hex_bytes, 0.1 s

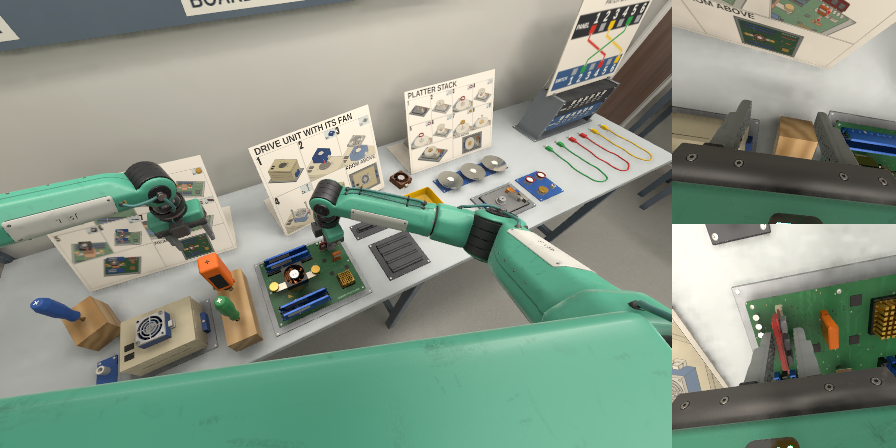R -21 684 422, 0 100 0, 42 0 -91, 22. L -371 583 368, -1 100 0, 90 1 43, 70. Base. Camera 1581, 0 81 59, 100 0 0

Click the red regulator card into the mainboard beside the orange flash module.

80D805767800800800CD78008008008008008005DC800800800
